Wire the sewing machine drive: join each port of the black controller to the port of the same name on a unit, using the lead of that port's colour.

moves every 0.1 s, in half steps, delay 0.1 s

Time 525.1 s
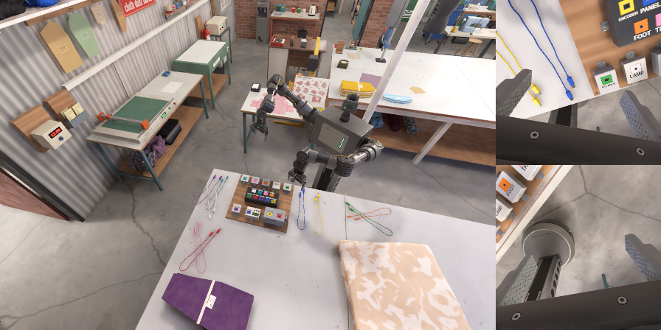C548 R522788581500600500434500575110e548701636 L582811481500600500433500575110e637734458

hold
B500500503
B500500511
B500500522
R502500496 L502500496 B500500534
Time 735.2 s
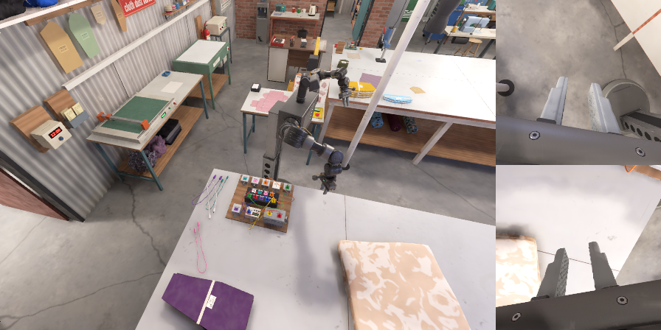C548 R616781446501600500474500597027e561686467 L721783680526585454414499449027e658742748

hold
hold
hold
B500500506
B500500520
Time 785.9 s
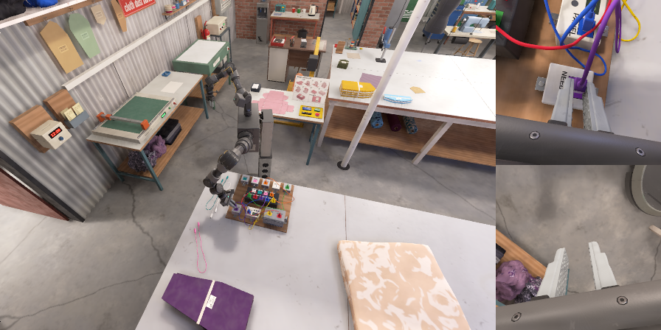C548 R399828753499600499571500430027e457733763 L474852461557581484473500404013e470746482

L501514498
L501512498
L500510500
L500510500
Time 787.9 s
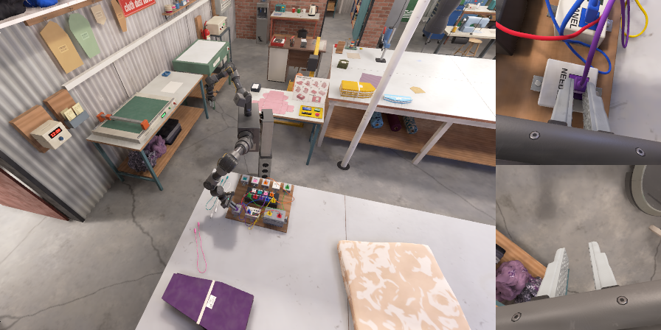C548 R399829753499600499571500430027e457733763 L475859461558580483473499404013e467752479

L498506499
L498500499
L498496499
hold
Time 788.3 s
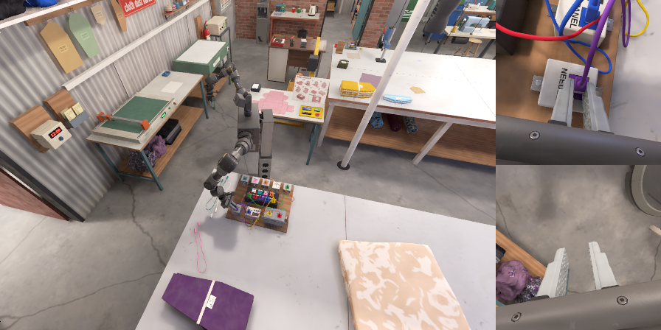C548 R399828753499600499571500430027e457733763 L475859461557581484473500404013e468752479

hold
hold
L497498501500500500514
L497496501
L489480504
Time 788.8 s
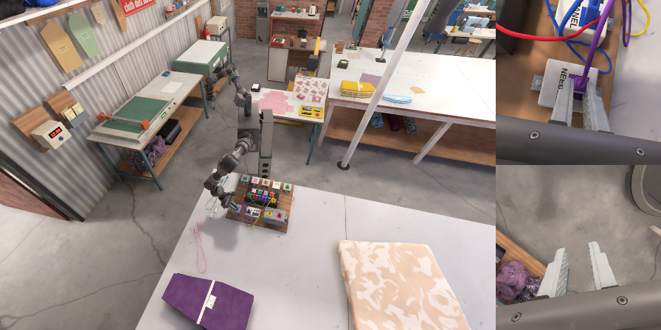C548 R399828753499600499571500430027e457733763 L475859461556581485474500404013e469751479

L480456506
L474422508e494434537
L476394509e491410556
L481380507e501404563
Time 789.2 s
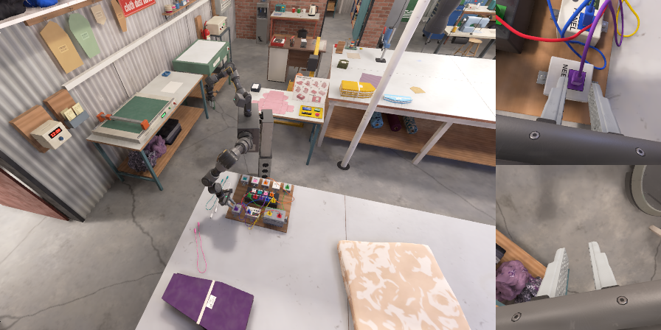C548 R399828753499600499571500430027e457733763 L471848462556581485473500404027e468745483

L487384505e510416558
L493406501e512438545
L496436500
L498468499
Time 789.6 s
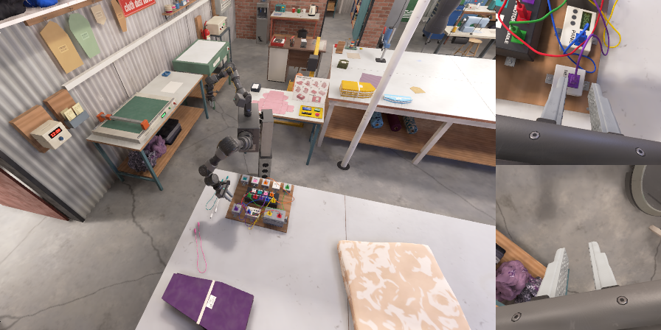C548 R399828753499600499571500430027e457733763 L468827463556581484473500404027e469728494

hold
hold
hold
hold
hold
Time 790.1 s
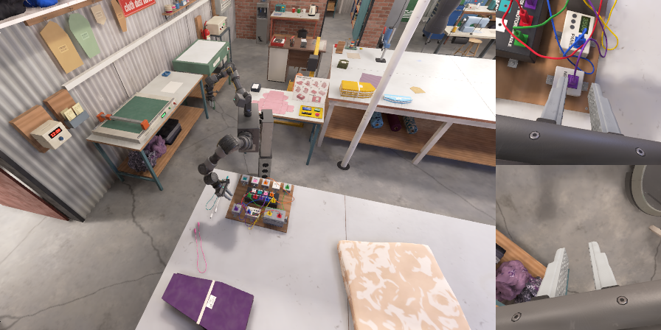C548 R399828753499600499571500430027e457733763 L468825463556581485473500404027e469726496

B500500496
B500500485
B500500468
R503500504 L496498503 B500500451
R504502506 B500500439
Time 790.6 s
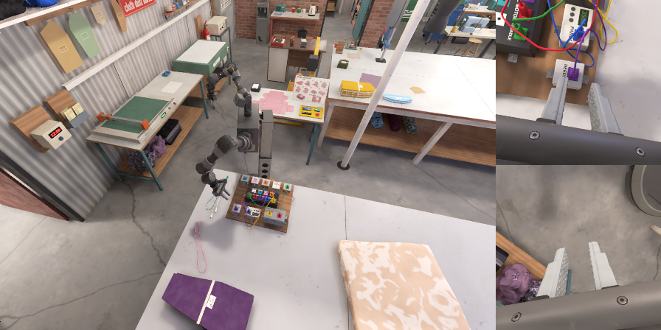C548 R404828757499600500568500427027e463733765 L461825464556581483469501405027e464726498

B500500433
B500500432
L500500500 B500500434
B500500441
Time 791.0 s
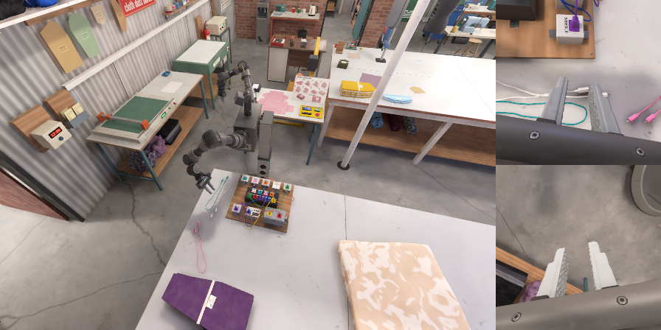C548 R431829776499600499553500415027e490733771 L430824477551581472452500412027e439726509

B500500452
L501500498 B500500467
R498500499 L502502496502500501500 B500500485
R495498496 L503502495 B504500497
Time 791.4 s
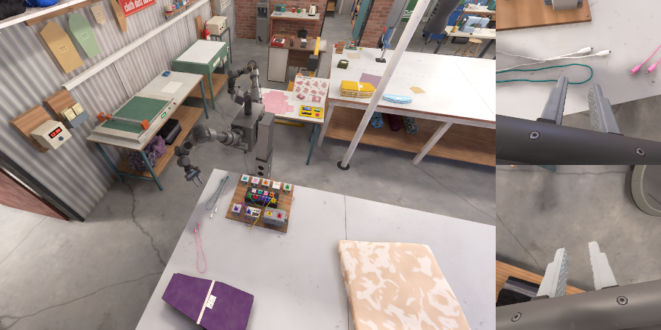C548 R454828785499600499540500408027e511733773 L409824491547581465440500420027e422726521

B511500501
B522500501
R494504504 B531500500
B540500500
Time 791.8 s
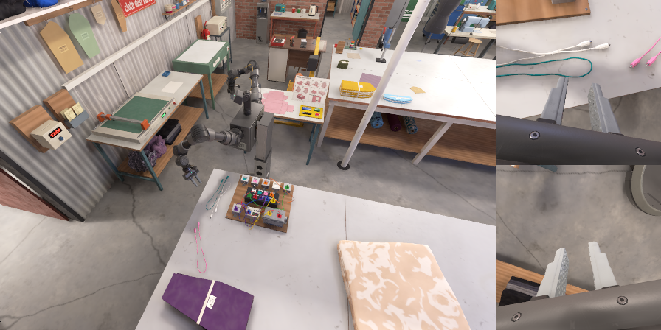C548 R451827786499600500539500408027e507733774 L405825492546582465439501421027e418726522

L496500505 B548500499
B556500500
B561500500
B565500500
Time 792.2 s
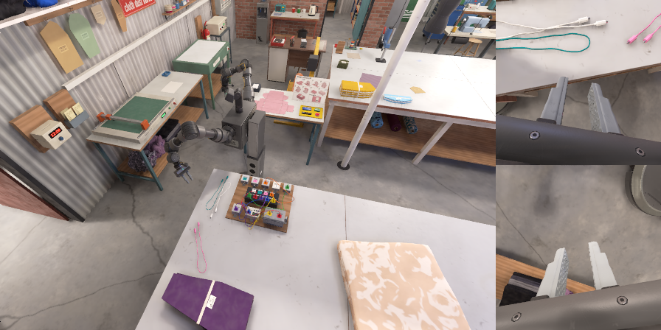C548 R432828794499600500539500408027e489733782 L386824500546582465439501421027e400726530

B568500499
B571500499
B570500499
B568500499
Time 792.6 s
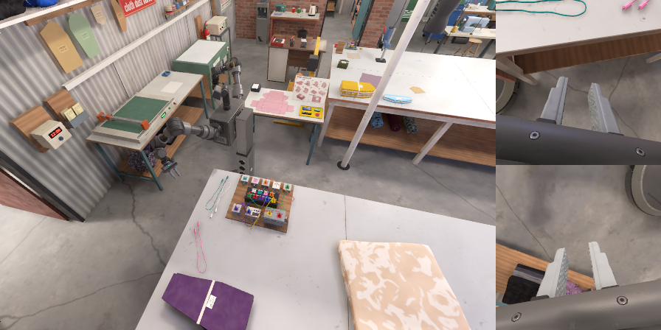C548 R405828805499600500539500408027e462733792 L359825510546582465439501421027e373726540

B565500499
B562500500
B556500500
B549500500
